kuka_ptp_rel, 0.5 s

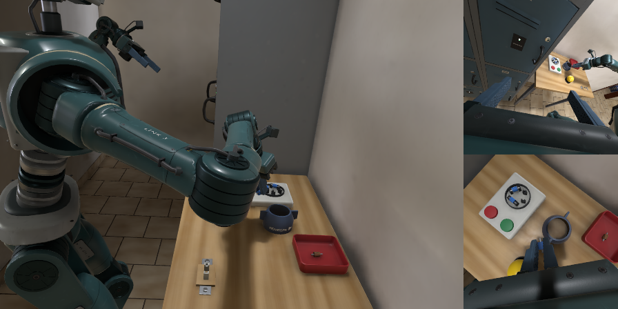R joints 73 55 -82 119 -121 72 37, 474 -186 967, 41 13 -90, 47 -88 9, 11. L joints -25 57 72 128 -65 89 -1, 308 366 1191, 60 -58 -55, -51 -81 29, 110. Torso joints 443. Base. Camera 67 -835 1386, 40 83 -40, 91 -41 7

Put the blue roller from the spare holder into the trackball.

R: PTP_REL {A1 -0.89, A2 -20.28, A3 0.19, A4 -21.24, A5 -11.15, A6 -0.60, A7 18.56}
R: GRIP(8.5)
L: PTP_REL {A1 0.03, A2 0.08, A3 0.06, A4 0.02, A5 0.05, A6 0.01, A7 0.11}
